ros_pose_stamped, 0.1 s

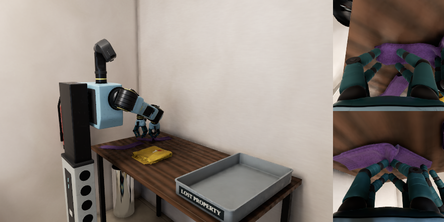R 546 180 47, 24 41 -88, -86 50 0, 0, tips 18 -6 132, 19 10 132, -19 6 132, -19 -5 132. L 482 271 32, -1 0 -100, 44 -90 -1, 32, tips 18 24 131, 19 -24 131, -19 -24 131, -19 24 131. Base. Camera -483 -1209 562, 63 75 -18, 77 -64 0
right_pose: {position: {x: 0.5460, y: 0.1798, z: 0.0473}, orientation: {x: -0.484, y: 0.841, z: 0.120, w: 0.211}}
right_gripper: {position: 0.0001}
right_thumb: {thumb_x: 0.0181, thumb_y: -0.0059, thumb_z: 0.1319}
right_index: {index_x: 0.0186, index_y: 0.0104, index_z: 0.1322}
right_middle: {middle_x: -0.0186, middle_y: 0.0056, middle_z: 0.1323}
right_ring: {ring_x: -0.0186, ring_y: -0.0052, ring_z: 0.1323}
left_pose: {position: {x: 0.4816, y: 0.2713, z: 0.0324}, orientation: {x: -0.974, y: -0.225, z: 0.003, w: 0.003}}
left_gripper: {position: 0.0319}
left_thumb: {thumb_x: 0.0184, thumb_y: 0.0241, thumb_z: 0.1308}
left_index: {index_x: 0.0186, index_y: -0.0240, index_z: 0.1312}
left_middle: {middle_x: -0.0186, middle_y: -0.0243, middle_z: 0.1313}
left_ring: {ring_x: -0.0186, ring_y: 0.0239, ring_z: 0.1312}
base: {forward: 0.0000, left: 0.0000, turn_left: 0.000}

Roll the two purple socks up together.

right_pose: {position: {x: 0.5460, y: 0.1797, z: 0.0472}, orientation: {x: -0.484, y: 0.841, z: 0.120, w: 0.211}}
right_gripper: {position: 0.0002}
right_thumb: {thumb_x: 0.0183, thumb_y: 0.0041, thumb_z: 0.1275}
right_index: {index_x: 0.0186, index_y: -0.0050, index_z: 0.1257}
right_middle: {middle_x: -0.0186, middle_y: -0.0089, middle_z: 0.1252}
right_ring: {ring_x: -0.0186, ring_y: 0.0091, ring_z: 0.1252}
left_pose: {position: {x: 0.4823, y: 0.2694, z: 0.0313}, orientation: {x: -0.974, y: -0.226, z: 0.003, w: 0.005}}
left_gripper: {position: 0.0316}
left_thumb: {thumb_x: 0.0184, thumb_y: 0.0246, thumb_z: 0.1308}
left_index: {index_x: 0.0186, index_y: -0.0243, index_z: 0.1312}
left_ring: {ring_x: -0.0186, ring_y: 0.0236, ring_z: 0.1312}
base: {forward: 0.0000, left: -0.0002, turn_left: 0.000}
